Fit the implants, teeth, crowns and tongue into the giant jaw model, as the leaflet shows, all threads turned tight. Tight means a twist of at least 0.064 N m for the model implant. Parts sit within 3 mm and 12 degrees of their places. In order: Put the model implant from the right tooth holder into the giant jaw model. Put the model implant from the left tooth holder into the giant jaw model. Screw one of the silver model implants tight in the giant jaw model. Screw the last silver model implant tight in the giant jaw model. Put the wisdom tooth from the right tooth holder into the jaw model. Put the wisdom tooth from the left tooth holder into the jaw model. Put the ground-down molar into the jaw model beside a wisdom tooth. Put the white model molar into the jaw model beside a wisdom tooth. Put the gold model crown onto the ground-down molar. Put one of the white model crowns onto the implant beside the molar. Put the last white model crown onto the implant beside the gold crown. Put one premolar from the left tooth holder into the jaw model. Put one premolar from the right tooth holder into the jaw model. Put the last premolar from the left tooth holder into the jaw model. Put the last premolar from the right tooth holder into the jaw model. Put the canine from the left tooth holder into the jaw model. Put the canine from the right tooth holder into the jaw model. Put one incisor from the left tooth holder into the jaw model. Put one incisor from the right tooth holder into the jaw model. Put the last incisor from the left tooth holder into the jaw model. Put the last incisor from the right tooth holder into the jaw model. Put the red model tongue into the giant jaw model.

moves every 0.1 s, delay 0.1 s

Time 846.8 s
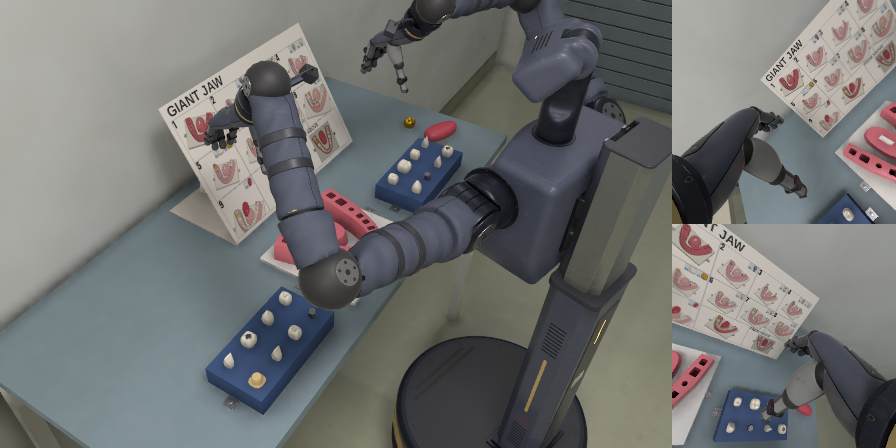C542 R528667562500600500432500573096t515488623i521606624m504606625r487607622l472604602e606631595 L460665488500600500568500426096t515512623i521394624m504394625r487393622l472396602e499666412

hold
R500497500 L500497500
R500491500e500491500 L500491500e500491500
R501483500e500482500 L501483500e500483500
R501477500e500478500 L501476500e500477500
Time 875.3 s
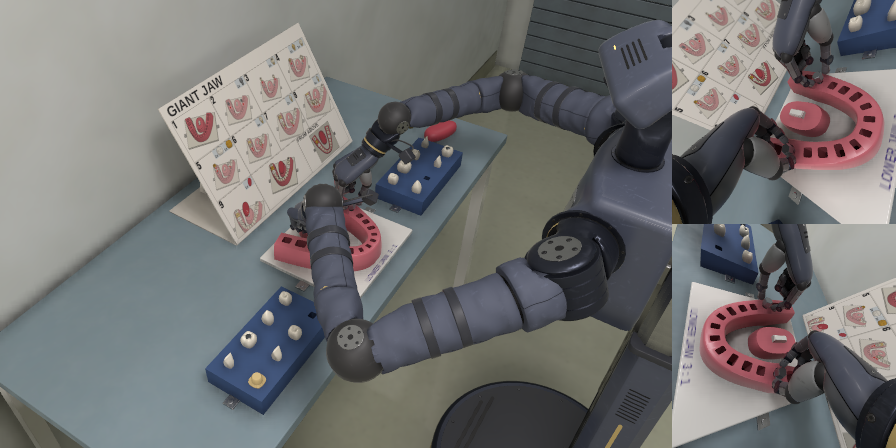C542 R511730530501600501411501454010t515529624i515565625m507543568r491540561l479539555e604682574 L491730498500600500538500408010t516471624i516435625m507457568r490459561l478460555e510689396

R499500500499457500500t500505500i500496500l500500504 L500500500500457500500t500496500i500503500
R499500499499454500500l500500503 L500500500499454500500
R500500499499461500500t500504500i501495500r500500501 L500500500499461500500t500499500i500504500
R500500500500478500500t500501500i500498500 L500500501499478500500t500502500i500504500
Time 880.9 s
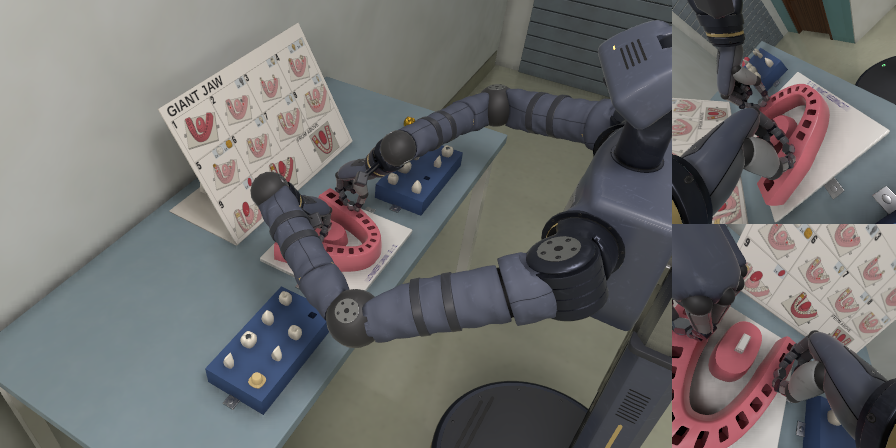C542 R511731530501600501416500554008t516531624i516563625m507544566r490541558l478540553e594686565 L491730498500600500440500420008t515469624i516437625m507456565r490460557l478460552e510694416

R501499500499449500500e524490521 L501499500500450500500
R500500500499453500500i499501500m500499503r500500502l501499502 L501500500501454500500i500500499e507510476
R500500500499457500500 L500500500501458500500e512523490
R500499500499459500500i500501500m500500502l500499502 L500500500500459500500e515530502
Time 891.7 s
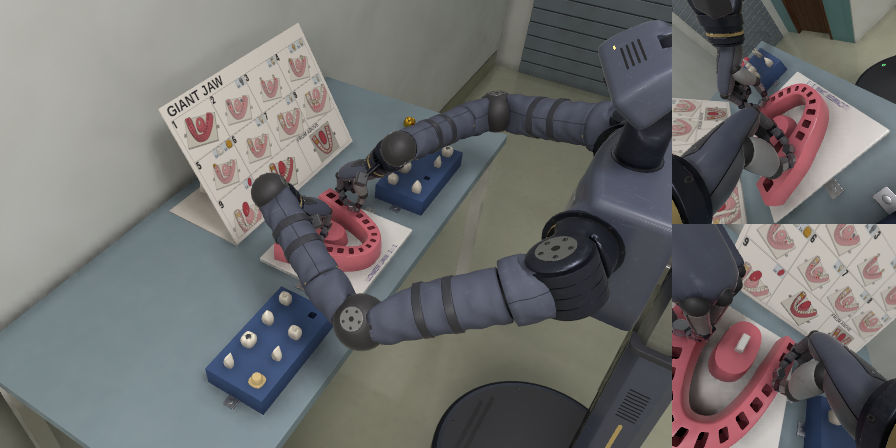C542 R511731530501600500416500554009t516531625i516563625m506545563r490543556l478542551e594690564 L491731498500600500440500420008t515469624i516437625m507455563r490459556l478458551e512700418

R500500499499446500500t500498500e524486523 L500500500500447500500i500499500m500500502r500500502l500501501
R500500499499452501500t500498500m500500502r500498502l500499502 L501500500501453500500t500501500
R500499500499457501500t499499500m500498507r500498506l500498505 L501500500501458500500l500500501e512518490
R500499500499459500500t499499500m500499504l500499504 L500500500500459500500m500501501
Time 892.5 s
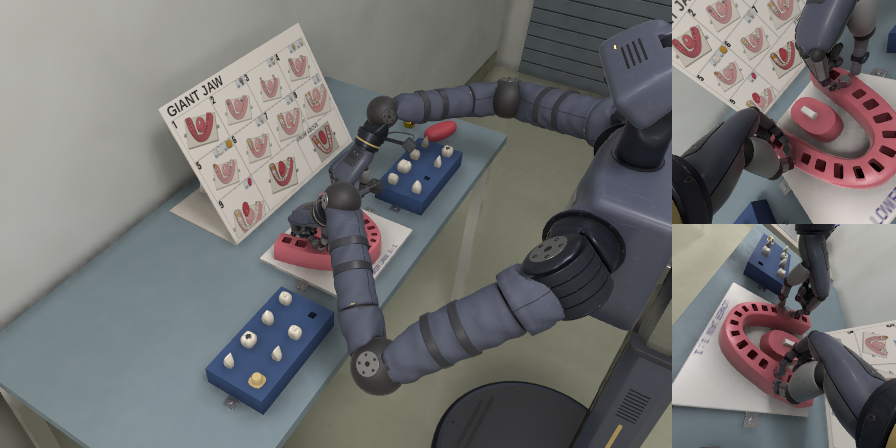C542 R511731530501600501432501426010t515529624i515565626m506543573r490540564l479539558e602685572 L491731498500600501568501426008t515470624i515436625m506457571r490460563l479461558e519712405

R500500500499464500500t500504500i500499499 L501500501499464500500t501500500i500501500
R500500501500482501500t500502500i501495499 L500500501499481500500t502495499i501505499l500500499
R500500500501506501500t500507498i501491498m500500498r500500498l500501498e505497506 L500500500499506500500t502489497i502510497m500500497r500500497l501500497
R500500500501530500500t501511496i502485496m500500497r500500497l501500497 L501500500499531500500t501488496i501511496
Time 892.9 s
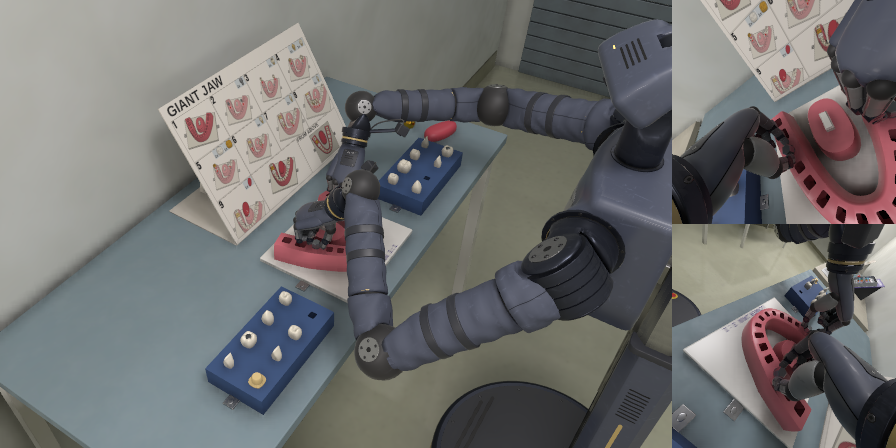C542 R511731530500600500467500406006t515532625i516562626m506544574r490540566l479539560e593685564 L491731498500600500591500459006t515469624i516439625m506456574r490460566l479461559e522715414

R500500501500543500500t501513495i502485495m500500497r500500497l501500497 L501500499500543500500t500492498i500506498m500500497r500500497l501499497
R500499501500544501500t501514496i503484495m500500497r500500497l501500497 L501499500500543500500t500492498i501507498m500500497r500500497l501500497
R501499501500542501500m500500497r500500497 L500499500500542500500t501491498i502509497m500500497l500500498
R501499501500541501500m500500497r500500497l500500498e511498508 L500500499500541499500t501490497i502511496m500500497r500500497l500500498
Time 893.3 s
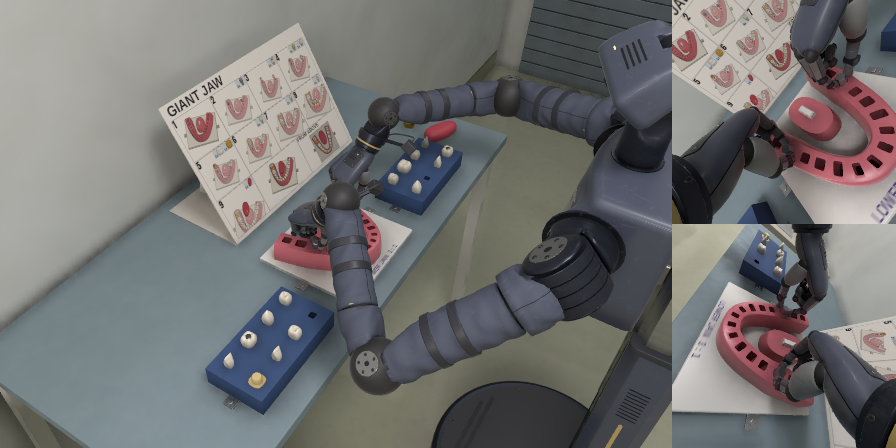C542 R511731530501600501419501441004t515534624i516561626m507544570r490540562l479539556e602684572 L491731498499600499552500414005t515468624i516439625m506456569r490460561l479461555e519712405

R500499500500541500500m500500497r500500497l500500498 L500499499501541499500t501488496i502512496m500500497l500500498
R500500500500542500500 L500499500501542500500m500500497r500499497l500499498
R500500500500545501500m500500497r500501497l500501498 L500499500500545500500m500500497
R500500500500549501500 L500499500500550499500m500500497r500499498l500499499
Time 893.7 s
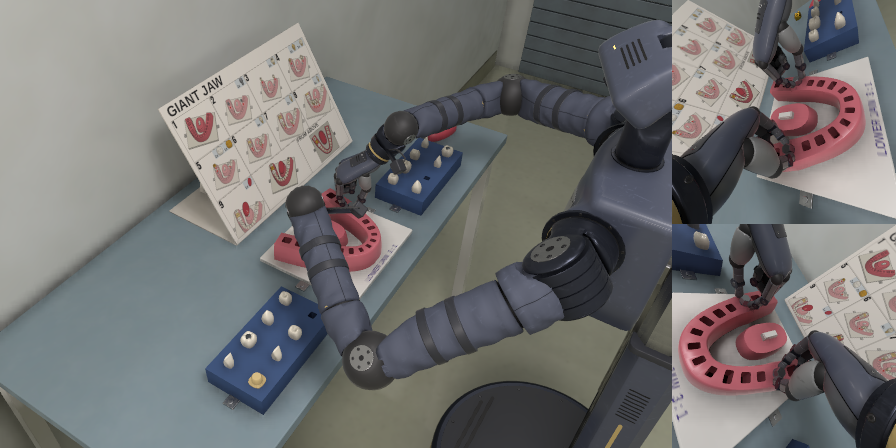C542 R511731530501600500400501501004t516534624i517561626m507544567r490540559l479539553e604684574 L491731498499600500491500400004t515467624i516439625m506456565r490459558l479460553e516707404

R500499500500553500500m500500497 L500499500500553499500
R500499500500553500500t501512496i501487496l500501499e468504471 L500499500500553500500t500491497i501511496m500499499r500499499l500499499
R500499500501538500500t500505499i500495499m500501500 L500498500500538500500t500496499i500504499
R500499500501516500500t500500499i500501500m500500502l500500501 L500498500500516499500t500501500i500499500m500500501r500500501l500501501
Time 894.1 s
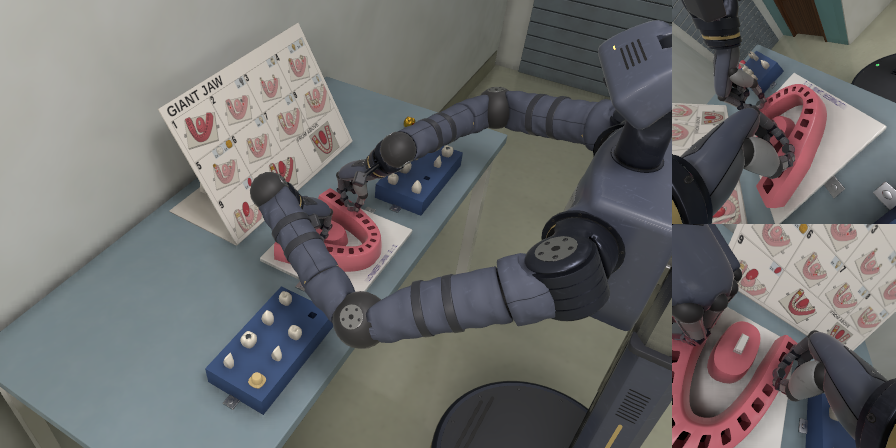C542 R511731530500600500428500570004t515533624i516560626m507544564r490541557l479541552e594687565 L491731498500600500425500434005t515467624i516439625m506455563r490458557l478459551e512700419

R500499500500487499500t500499500i500502500r500500501l500499501 L500499500500487500500t500502500i501498500r500501501l500501501
R500500500500460499500t500498500i500503500 L501499501499461500500t499502500i500498500
R501500500500448500500t500497500i500504500e529492528 L501500500500449500500
R502500500500447500500t500496500i500505500m500500502r500500502l500500502 L501500500500447500500t500502500m500500502r500500501l501500501
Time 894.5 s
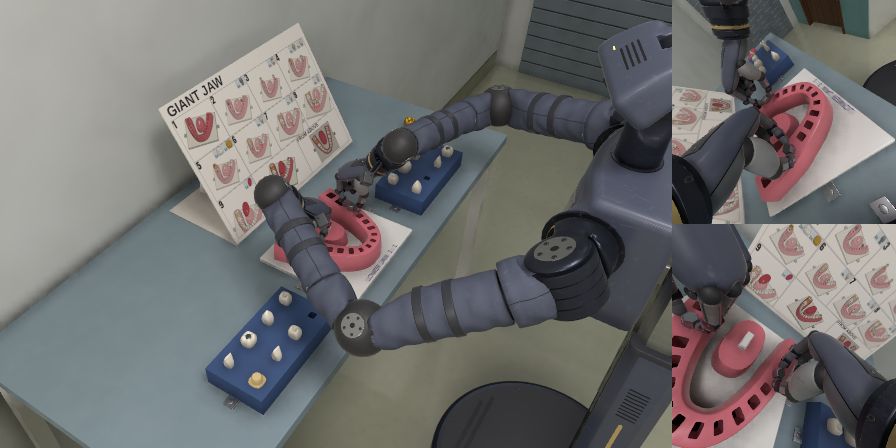C542 R511731530501600501410500545009t515530625i516563626m507544566r491541558l478540553e595687566 L491731498500600499448500414008t515469624i516436625m506456564r490459558l478460552e513701416

R501499500499450500500t500498500i499503500m500501504r500500504e520488518 L501500500500451500500
R500499500499455500500i499501499r500499503l501499505 L500500500501456500500e509512481
R499500500499458501500m500500502 L500500500501459500500m500500502r500500502l500500502
R499500500499460501500m500500502r499500502l501499504 L500500500500460500500t500501500i500499500m500500502l500501504
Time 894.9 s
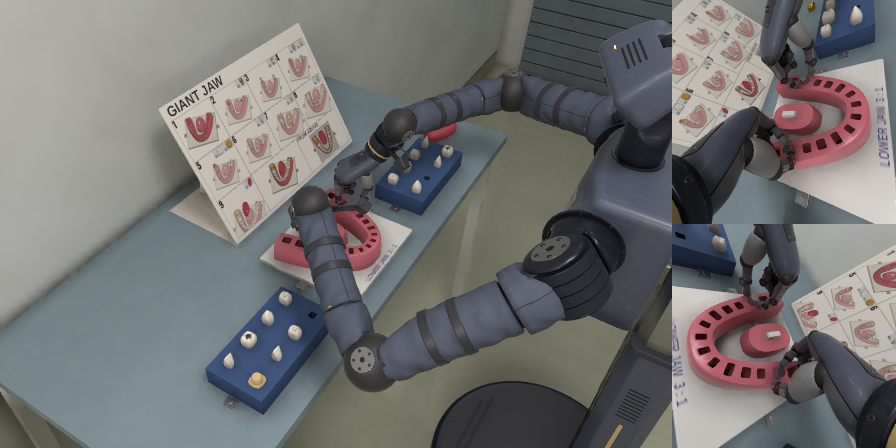C542 R511731530501600502403502474013t515527625i516566625m507545569r491540561l479539556e604682574 L491731498500600500518500402010t515471624i516436625m506456566r490459559l479460553e516707403

R500499500499461500500r500500502l500500502 L500500500500461500500m500500502r500500502
R500499500499460500500t500506500i500496500m499499504r500500504 L501500500500460500500t500497500i500504500m500500507r500501506l500501505
R499500500499457500500i500496500r500500503l500500501 L501500500500457500500
R500500500499456500500t500505500i500496500 L500500501499456500500t500497501i500504500m500500505
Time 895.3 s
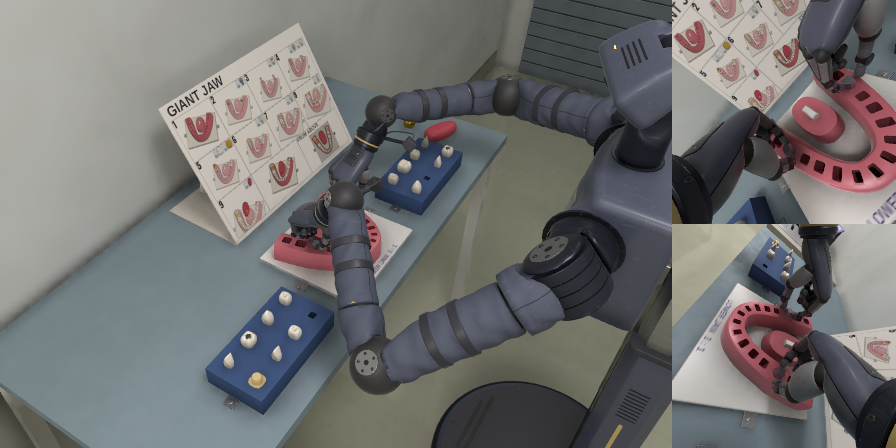C542 R511731530500600501436501423009t515530625i515565625m506544573r490540565l479539559e601684572 L491731498500600501571501430008t515470624i516437625m506456571r491460564l478461559e519711405

R500500499499468500500t500502499i500498499 L500501501499469500500t500501500i500502499
R500500500500485500500t500507498i501493498m500500498r500500499l500501498 L500500500499485500500t501495498i501506498m500500499r500500499l501499499
R500499500501495500500t501513496i502489497m500500497r500500497l501500497 L501500499t501489496i501511496m500500497r500500497l501500497
Rt501513496i502488497m500500497l501500497 Lt501487496i502513496l501500497
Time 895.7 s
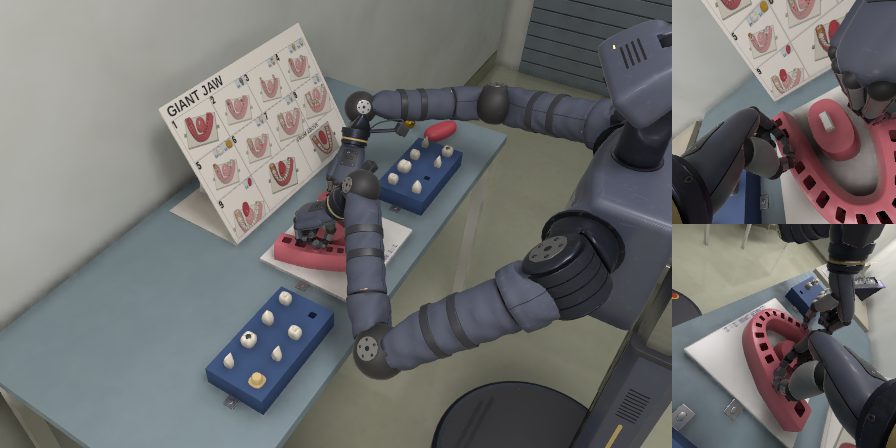C542 R511731530500600500470500405005t515533624i516562625m506544573r490540565l479539559e592684564 L491731498500600501593500462006t516469624i516439625m506456573r491460565l479461559e521714414

Rt501514495i502488496m500500497r500500497l501500497 Lm500500497r500500497l501500497
Ri501488496m500500497r500500497 L501499500500500500500m500500497r500500497l501500497
R500499500500502500500m500500497r500500497l500500498 L501499500500501500500m500500497
R500499500500517500500m500500497r500500497l500500498e514498513 L501500500500516500500m500500497r499500497l500500498
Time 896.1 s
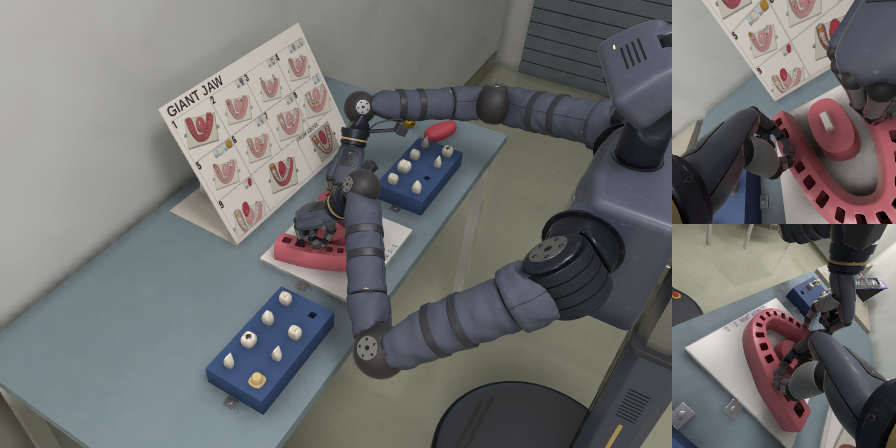C542 R511731530501600500470500405004t516534624i516561625m506544569r490540561l479539555e592684564 L491731498500600500593500462005t515468623i516440625m507456569r491460561l480461555e521714414

R500499500501536500500 L501500500500536500500
R501499500500543501500m500500497r500501497l500501498 L501499499500544500500m500500497r500499497l500499498
R500499500500542501500 L500500499500542499500
R500499500500540501500m500500497l500501498 L500500500500540499500t502490497m500500497l500499498
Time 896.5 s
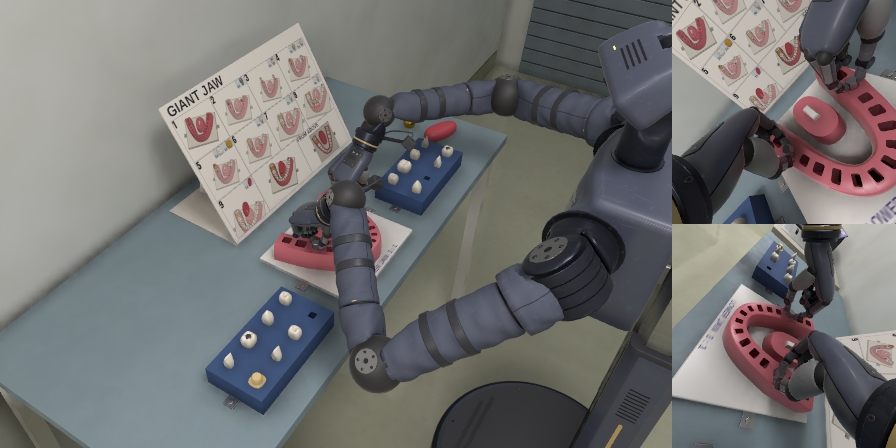C542 R511731530501600501427501432003t516534624i515562625m506544565r491540558l479540553e600683572 L491731498500600500562500422004t515467623i516440625m507456566r490460558l479460553e519712406

R500499500500540501500t500513496m500501498r499501499l500501499e509504505 L500499499501540500500
R500499500499541500500e503511499 L500499499501541500500m500499498r499499499l500499499
R500499501500543500500 L500500499500543500500
R500499501501547500500r500502499l500501499 L500500499500547500500
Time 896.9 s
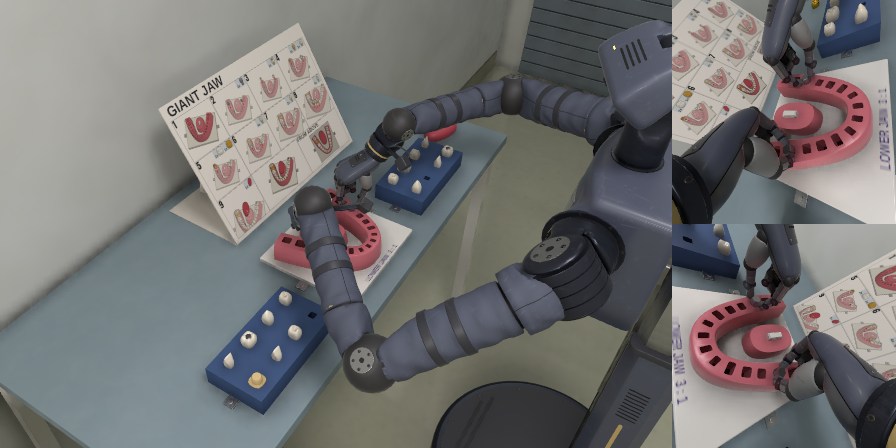C542 R511731530501600500401501487004t516534624i515561625m506545563r490541557l478541551e605684574 L491731498500600500505500400005t515468623i516440625m507455563r490459557l479459551e516707403

R500499501500551500500 L500499499500551499500r500498499l500499499
R499499501500554500500 L500499500500554499500
R499499501501551500500t500510497i502491497 L500499500500551500500t501492498i501509497r500499500
R500498501501534501500t500504499i500497499 L500499500500534500500t500497499i500503499r500501500l500501501
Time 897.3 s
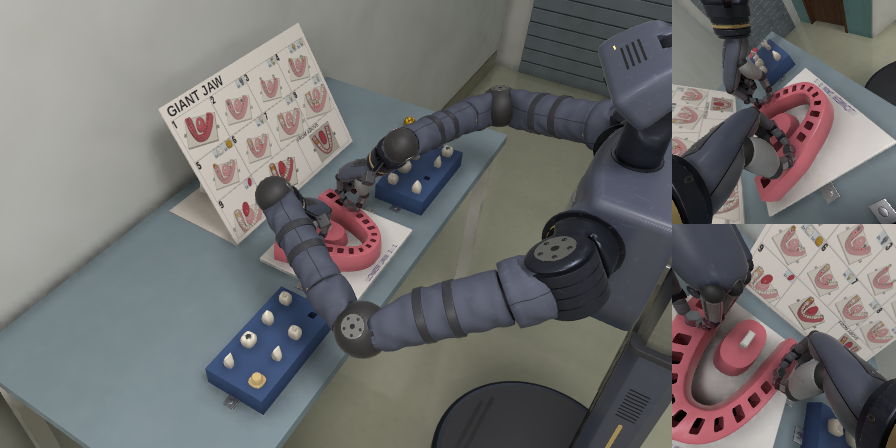C542 R511731530501600500420501560004t515533624i516561625m506545563r490543556l478542550e596688567 L491731498500600500434500425005t516468623i516440625m507455563r490457556l478458551e513701415

R500498501501511500500t501500500i499501500r500499500 L500499500500511500500t499500500i500499500
R501499500500481499500t502500499i499503500e510494512 L500499499499481500500t498502500i500498500r500501500
R501500500500457499500t502499499i500504500 L500500499499457500500
R501500500500447500500 L501500500500447500500
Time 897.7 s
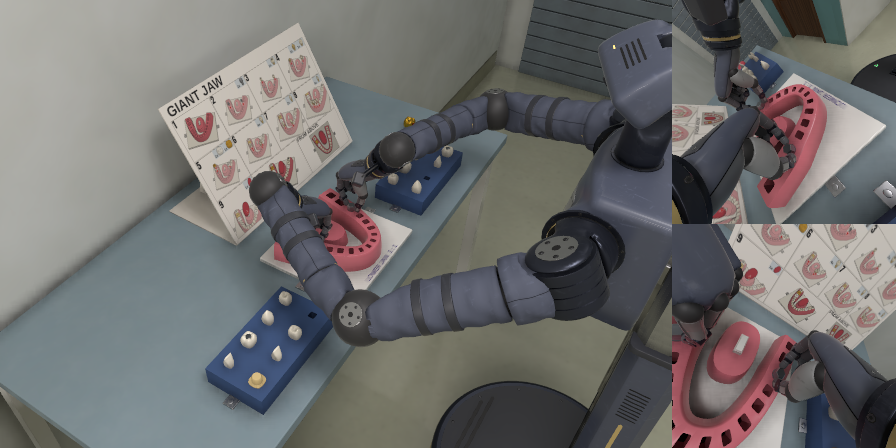C542 R511731530501600500419500558008t516531624i515563625m506545563r490542556l478542550e593688564 L491731498500600500435500424008t516469624i516437625m507455563r490458556l478459551e512699420

R500500500499445500500i500500501e526490524 L501500500500446500500
R500499500499450500500t500498500i500500501m500499504r500498502l500499501e518485518 L501499500501451500500i500499500m500500501r500500501
R500499500499456501500m500499506r500499506l501498505 L501500500501457500500m500500502r500501502l501500502e512519488
R500499499499458501500t499498501m500499504r500499505l501497505 L500500500501459500500i500499500
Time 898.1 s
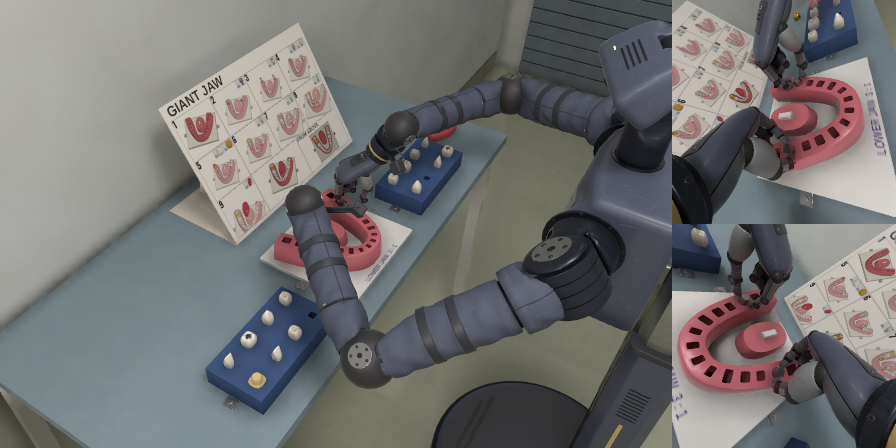C542 R511731530501600502401501485010t516529624i515565626m506544565r490541557l478541551e603684574 L491731498500600500507500400009t515470624i516436625m507455563r490459557l478459552e515705404

R500500500499459500500i499500500m500498504l501499505 L500500501500459500500m500500502r500500502
R499499500498459500500i499498500m500500506r500500505l500499504 L500500501500459500500t499501501i499500500m500501508r500500506l500502506
R500500500499457500500t499505500i500494500m500501506r500500505l500500504 L500500500500457500500t500497501i500504500m499501509r500500507l500502506
R500500500499455500500t500506500i501493500 L500501500499455500500i500504500
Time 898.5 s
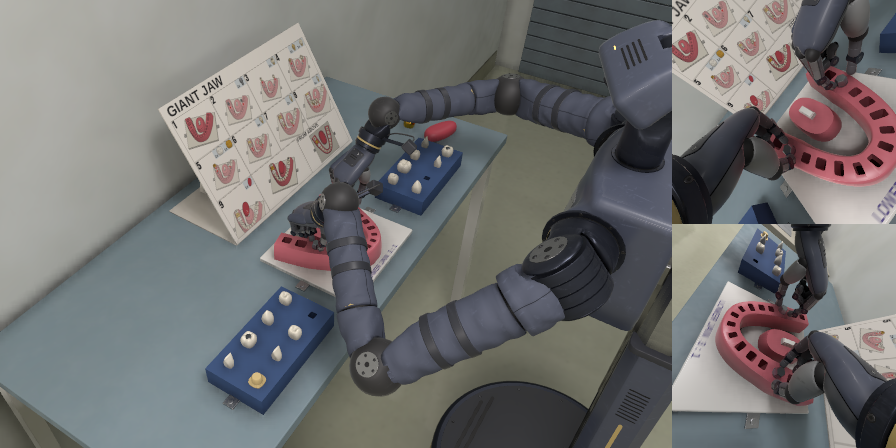C542 R511731530501600501429501430011t515528625i515565626m506543572r490540564l479539558e602683573 L491731498500600501564501423010t515471624i515435625m507456570r490460562l478461557e519712404

R500500499499460500500t500506500i500498499 L501501500499460500500t500495500i500504500m500500503
R501500499500476500500t500502499i501493498 L501500501499476500500t501496499i500502499
R500500500500498500500t501507498i502489497m500500498r500500498l501500498 L501500501499498500500t502491497i501507498m500500499r500500499l501500499
R500500501501523500500i502491498m500500497r500500497e516498515 L501501501499524500500t503485495i502512496m500500497r500500497l501499497
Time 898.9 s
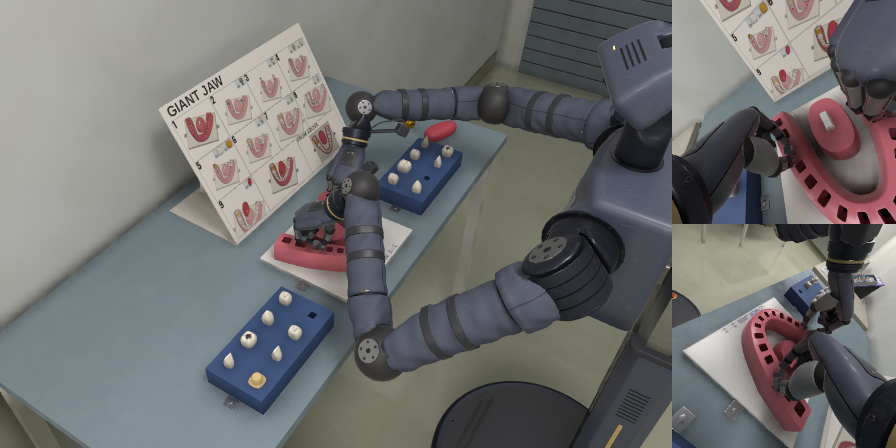C542 R511731530501600500467500406007t515531625i515562626m506544575r490541566l478539560e593685565 L491731498500600501592501460007t514469625i515438625m506456574r490459565l478461559e521715414

R500500501501540500500i501492498m500500497r500500497l501500497 L501500501499541499500t503484495i502512496
R500500501500544501500t502508498m500500497r500500497 L501500501500544499500i502513496m500500497r500500497l501500497
R500500502500543501500t502509497i501490497m500500497r500500497l500500497 L501500501501542500500m500500497r500500497l500500498
R501500501500541501500t502510496i501488496m500500497r500500497 L500500500500540500500m500500497l500500498
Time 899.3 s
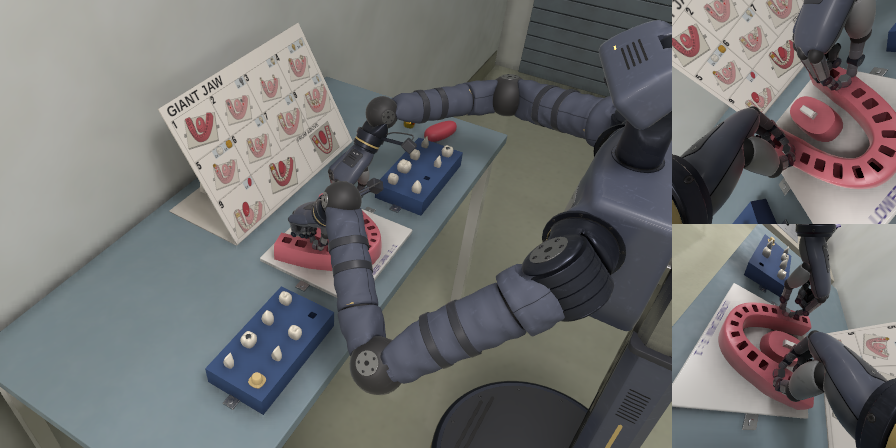C542 R511731530501600501422501438005t514533624i516561626m506544570r490540562l479539556e601684572 L491731498500600500555500417004t516467624i516440625m506456571r490459562l479461556e519712405

R501500501500541501500t503511497i502487496m500500497r500500497l500501498e506500504 L500500500500540500500t498491497i501508497m500500497r500500497l500500498
R500499501500541501500t504512496i502486495m500500497r500501497l501501498 L500500500500541499500t496493498i501507498m500500497l500499498
R500499501500542501500t505511497i502487496m500500497l500501498 L500500500500542499500t495492497i501509497m500500497r500499497l500499498
R500500501501544500500t506509497i501489496m500500497r500501498l500501498 L501500500501544500500t495493498i502509497m500500497l500499498
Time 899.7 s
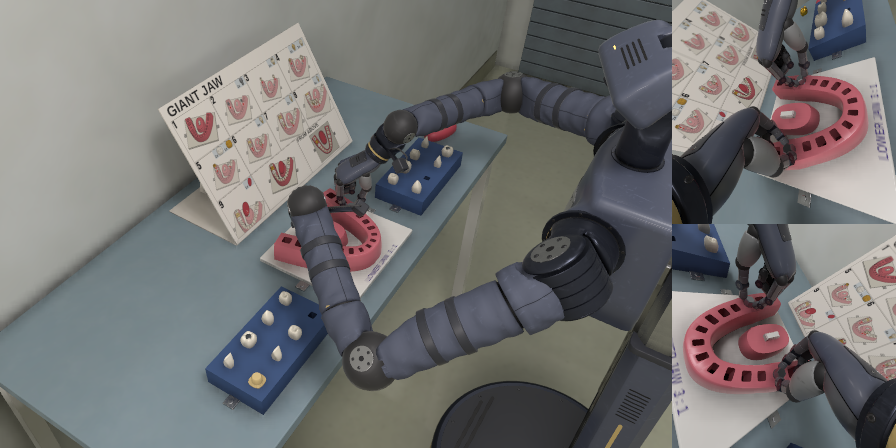C542 R511731529500600500400500495003t512534623i516560626m506544567r490541558l479540553e604683574 L491731498500600499497499400004t519466624i515439625m507456567r490459558l479460553e516707404

R500499502501544500500t507511497i501488496m500500497e480504484 L501500500501544500500t494496499i501506498m500500497l500499499
R501499502500543500500t509512497i501487496m500501498r499501498l500501499 L501499500500543500500t494495499i502508498r499498499
R501499502500541500500t512513496e476503478 L499499501500540501500t494493498i501509498m500499499
R500499498500537500500t510514496r499501499 L499499502500537501500t493492497i501510497
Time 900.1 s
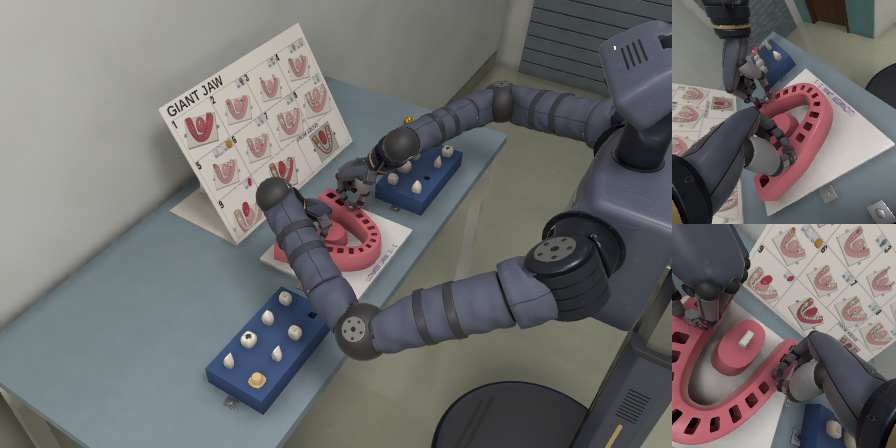C542 R511731531500600500418500557003t511534623i516559625m507545563r490542556l478541551e597685568 L491731498500600500436500423003t519466624i516440625m507456563r490458556l478459552e513702415

R499499496501524500500t509513496 L498499501500524500500t492489496
R498499495500509500500 L498500501500509500500t490488496i502511496l500500499
L498500502i502512496
Rt511512496r500501500 Lt489489496
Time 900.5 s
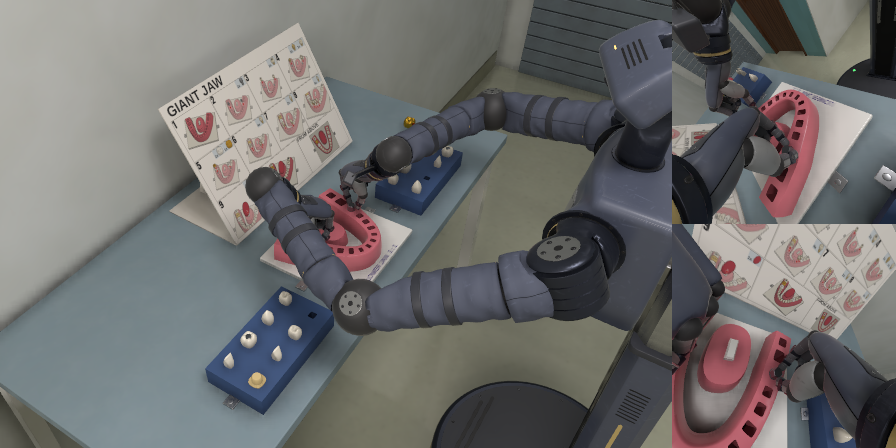C542 R512731531500600501438499579002t511534623i516559625m507545563r490542556l478542551e590687562 L491731498501600500417501444002t522465624i516441625m507455563r490457556l478459551e512697424

Rt510510497i502490496 Lt493491497i502511496
Rt504504499i501496499 Lt496496499i501504499
Rt500499500i500501500r500499500 Lt500501500i500499500
R497500496t500498500i499502500 Lt499502500i500498500
R498500497499498500500t501497500i499502500 L498500501500499501500t498503500i499497500
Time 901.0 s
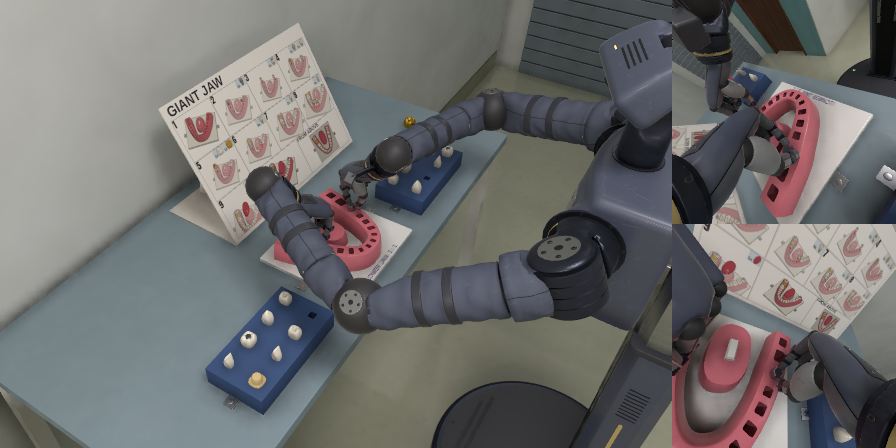C542 R511731531500600501438499579005t509533623i516561626m507545563r490542556l478542551e590687561 L491731498501600500417501444004t524466624i516439625m507455563r490457556l478459551e512697424

R499500498499481499500t502497500i500503500e510495512 L499500500499481501500t498503500i500497500
R500500499500459499500t503496501i500505500m500498503r500499502l500499501 L500501500499459500500i500498500
R501499499500447500500t503496501m500500504r500499506l501498505 L501500499500448500500
R501499499499445500500t504502501i500496500m500499510r500499509l501498508e529492526 L501499499500446501500t493498500i499501500m500502511r500503510l501502508
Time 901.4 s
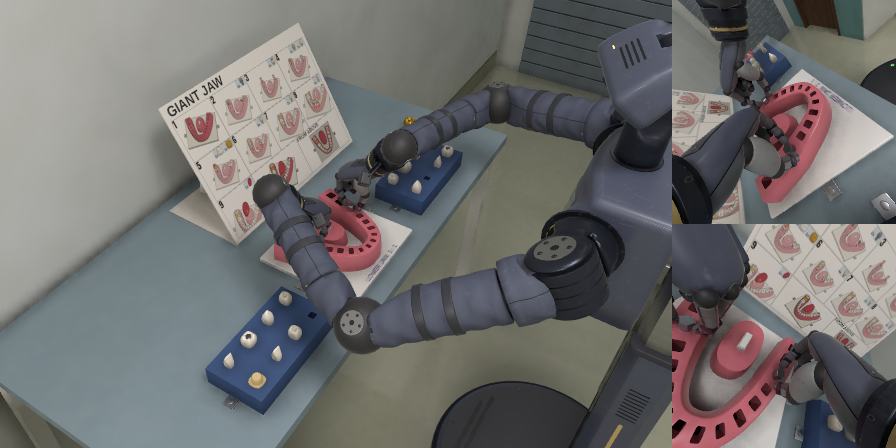C542 R511731530501600501412500548011t512528624i515565626m507544565r490541558l478541552e595685566 L491731498500600499446500416009t522470624i516436625m507455563r490457556l478459551e513700417

R501499500499449501500t502506500e523485521 L501499500501450501500t493496500i500503500l501502509
R500500500499454501500i500494500e512475514 L500500500501455500500i500499500
R500499500499462500500t500505500i500499499e504472508 L500500500501462500500t499500500i500499500
R500499501499478501500t501500500i500496499 L500500500500478500500t500490497i501510497m500499499r500500499l500500499
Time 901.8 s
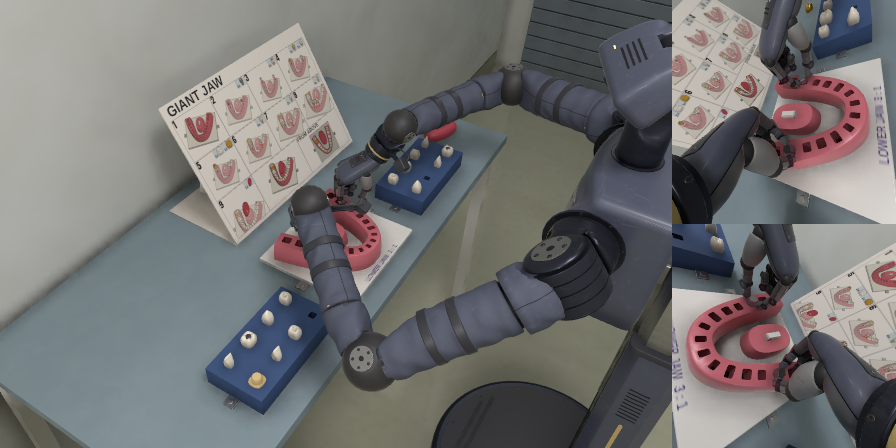C542 R511731530500600501403501477005t515532624i515562626m507543574r490541566l479539559e603678575 L491731498500600500516500401006t515468624i515436625m507457574r490460566l479461559e516706403

Rt501511496i502485495m500500499r500500499l500500499e500494501 L500500500500493500500t502479492i503522492m500500497r500500497l500500497
R500499500499499500500t502522491i505475490m500500497r500500497l500500497 Lt503472488i505527488m500500497l501500497
R500499500499504500500t503528488i506470486m500500497e499493500 L501499500500504500500i505525489m500500497r500500497l501499497
R500499500499517500500t502527488m500500497r500500497l501501497e498491500 L501499500500518500500m500500497r500500497e498498504
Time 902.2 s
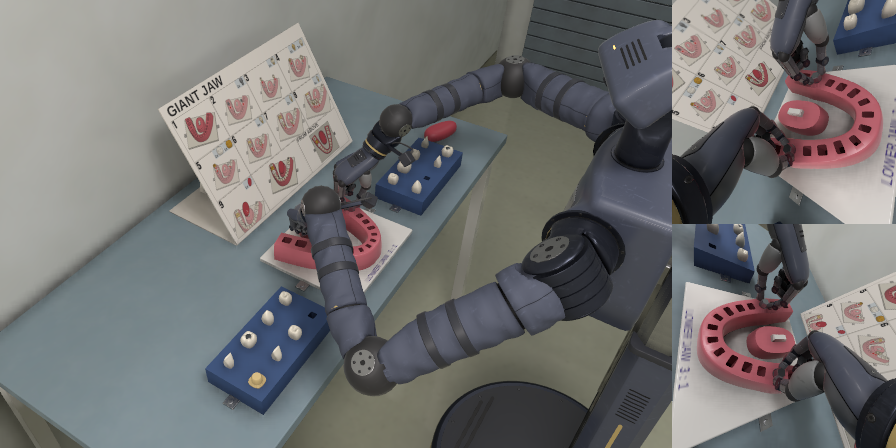C542 R511731530500600500406500466003t516534624i515560625m507544572r490541564l479539557e604674576 L491731498500600500527500404002t515466624i516440624m507457571r490460563l479461557e517707402

R501499500500531500500m500500497r500500497 L501500500500532500500m500500497l500500498
R501499500500541500500m500500497l501501498 L501500500500541500500m500500497r500500497l500500498
R500499501500546500500t506527488m500500497r500500497l500500498 L501500501499546500500m500500497l500499498
R500499502500550500500 L503500501499550499500t497475489i505526488m500500497r500499497l500499498
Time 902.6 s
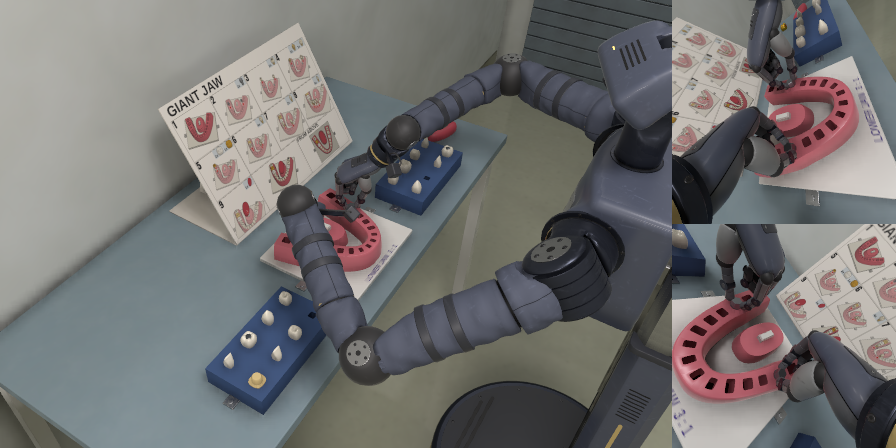C542 R511731529500600499401500514002t509534623i516559625m507544568r490541560l479540555e601672574 L490731498499600500478500403001t521464623i515439625m507456567r490460560l479460554e515705405

R501499502500553500500t513527488i505473487m500500497r500501497l500500498e470503474 L504500500499553499500
R502499503500552500500t517528489i504475488m500500497l500501498 L505499499500539499500t490477490m500499497r500499498l500499498
R504498503501548499500t521528489i503477489m500500497r500501498 L506499498499517499500t485478490
R506497502501532499500t518528490i504476488m500501498r500501499l500501499 L505499497499505500500
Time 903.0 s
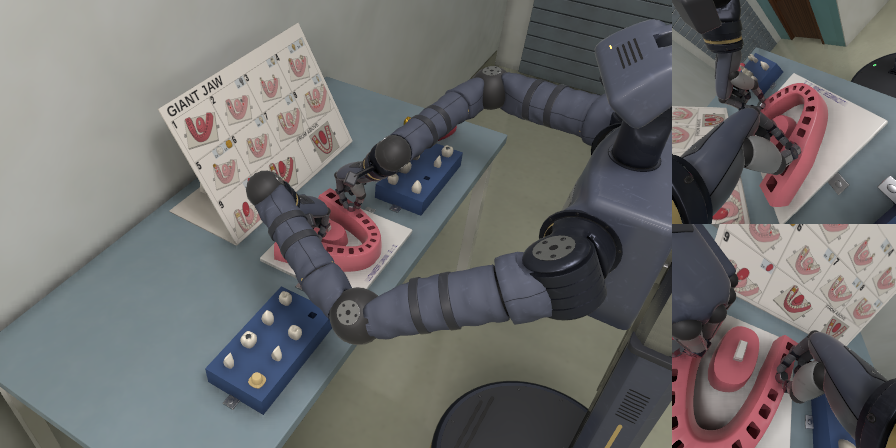C542 R509731529498600499438500579000t499535621i518553624m507544565r490541557l478541552e589674564 L490731498501600501425501433000t527462623i516439625m507456564r490459557l478458551e512698420

R506498501501514499500e492497491 Lt487479490i505528487r500499499
R506499503e498496498 L501499502
R506499504500501498500t519518494i502477488r499501499
Rt519516496i502480490 Lt488479490r500499499
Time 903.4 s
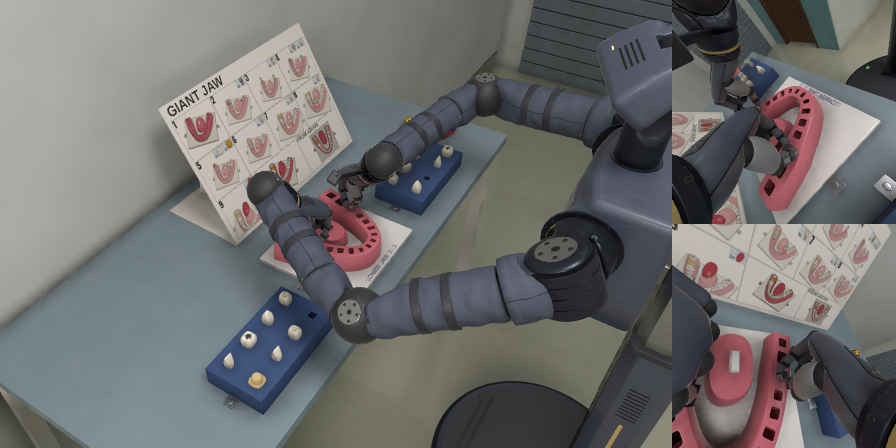C542 R509731529498600500455499589000t497542619i518553625m507545563r490542557l478542551e584675558 L491731498501600501424501435000t523462623i516440625m507455563r490458556l478458551e512698421

R502499501500500500500t518514497i501482491 L502499501500500500500
R502499501 Lt487479490
Rt519514497
L500499502
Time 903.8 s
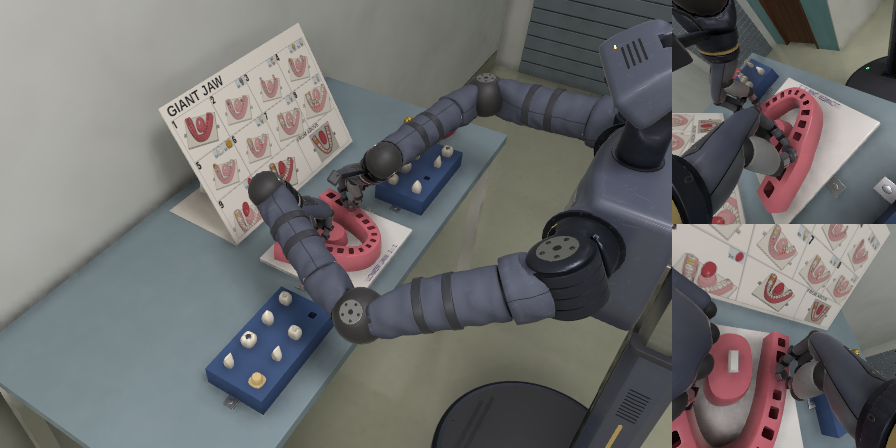C542 R509731529498600500455499589000t499542620i521553625m507545563r489543556l478542551e584675558 L492731498501600501424501435000t521464623i517442624m507455563r490457556l478458551e512698421

L500499501t488476489i504525487
R501500501500500500500 L500500501
hold
hold
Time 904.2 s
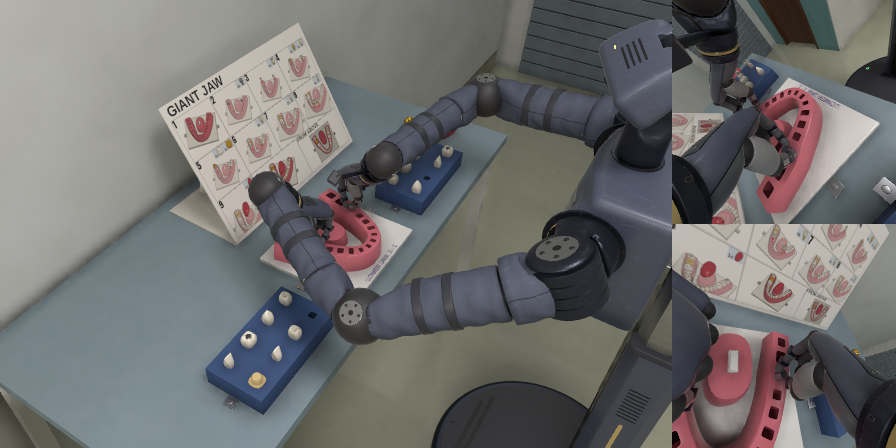C542 R509731529498600501455498590000t499542620i521553625m507545563r489543556l478542551e584675558 L492731497501600501424501435000t520464623i516441624m507455563r490457556l478458551e512698420

R500500501 Lt488477489
Rt516514496 Lt493479491i504524489
R502500502t515510498i499486493m500500501r500500501l500500501 L499499502t494490497i502511496
R504500503499499499500t514499502i497497497m500499505r501497503l501498503 L497499503499499501500t500501500i500499500
Rt510488503i495509500m500500506r501498506l500499505 Lt500501500i499498500
R503500503t509486504i494513501m500499508l501498506 L498499502499499501500t499503500i500498500
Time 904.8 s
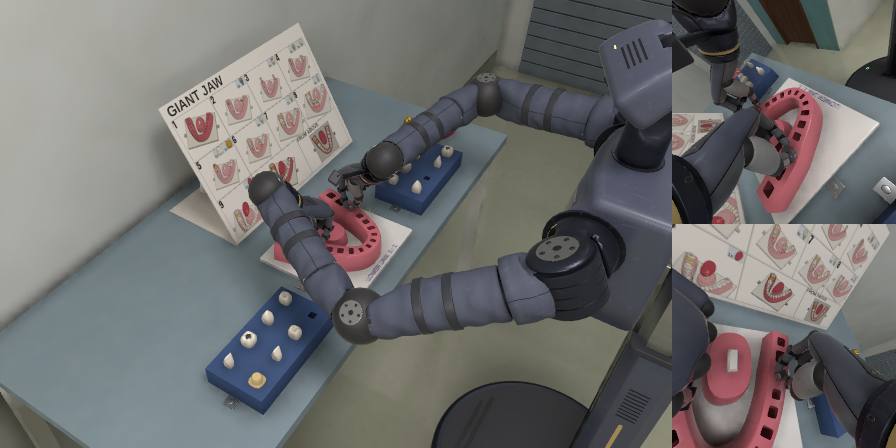C542 R510731529499600500455499589000t500542620i522554625m507544565r490542557l478541553e584675558 L491731498501600500424501435002t521464624i517440625m507455563r490457556l478458551e512698421

R508495508500500499500t513486504i496513501m499500506r500500503 L499494497500497501500t498504500i500498500
R513489511499498500500t511492502i496507500m499500504r500500502l501499503 L501488493500494501500t498503500
R522488519500495500500t506498501i498501500r500500502 L501489479500487500500t499502500
R533491530500492500500t501500500i499500500r500500502l500500501 L501493466500479500500t497504500i499499500m500501505r500502503l500501501
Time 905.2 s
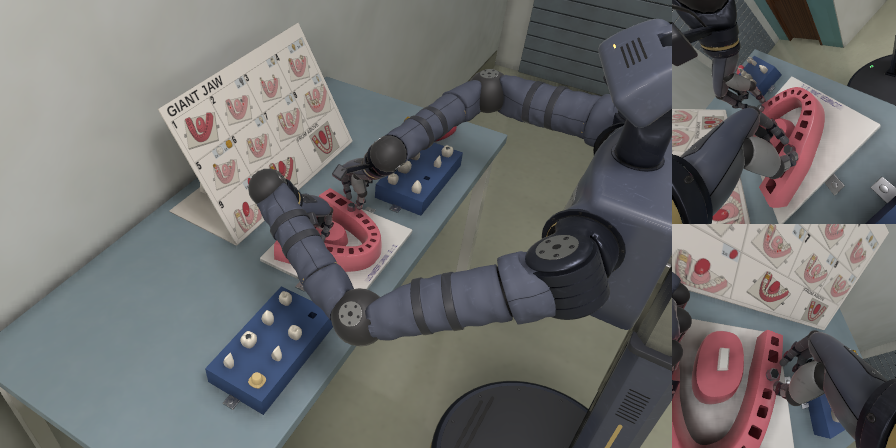C542 R513728532499600500454500589016t514526624i516569625m506544573r490540563l479539559e587674561 L491728497499600500427500431007t521468623i516437625m507455563r490457556l478458551e511698418

R541494537500490500500t499496500i500504500r500500502e550493542 L503495459500474500500t496510501i499492500m499501506r500502506l501502505
R545496541500489499500e557492540 L505495458500471499500t496509501m499500506r500501505l500502504
R546497542500489499500e563492536 L503497458500471499500i500494500m500500503r500500503l501502504
R544497541500489500500e567493530 L500498459500471500500m500500502r500500502l500501504
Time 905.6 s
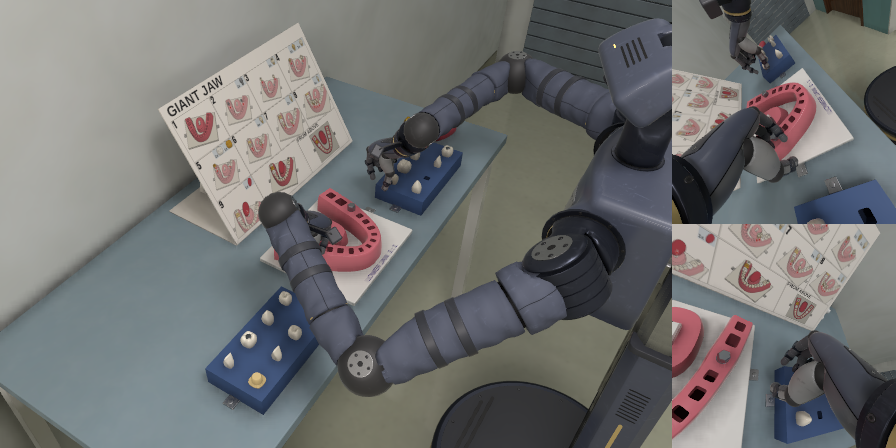C542 R530725548499600500441499581020t515522625i515571625m506544574r491540565l479539560e608671578 L492725480500600500458500409018t517476624i515430625m506456569r490459561l478460555e515701394

R544496541500488500500e571495523 L496497460500471500500t499501500m500500502r500500502
R545497542500488499500e573496516 L492497462500471499500t499501500m500500504r500500502l500500502
R545497542499489499500e571494508 L486498466500471499500r500500502l501500502
R544497542499489500500e572494501 L480498469500472500500r500500502
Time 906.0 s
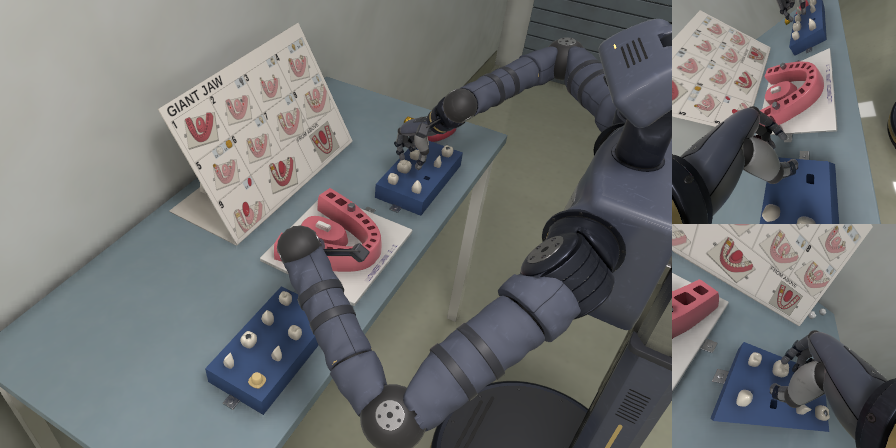C542 R550724566500600500428499569022t515521625i515572625m506544574r490540566l479539560e639669589 L490724462500600500502500400021t515479624i515428625m506456572r490459563l478461558e523696370

R542497540500490500500e566496495 L474497471499472500500r500500502
R540497537500490500500e558497490 L470497473499471500500
R531500529500492500500e544498490 L467498475500471500500
R520502520500495500500 L465498476500471500500
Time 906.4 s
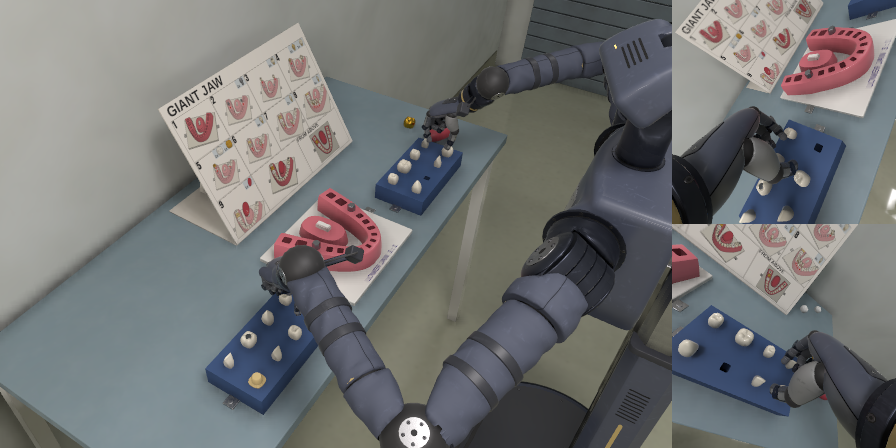C542 R568723583500600500417500556022t515521625i515572625m506544574r490540566l479539560e668666587 L479723449500600500544500410022t515479624i515428625m506456574r490459566l479461560e528689360

R510502511 L465498477500472500500
L468499479500475501500
L476500484499481501500
R500500500 L484502490499487500500
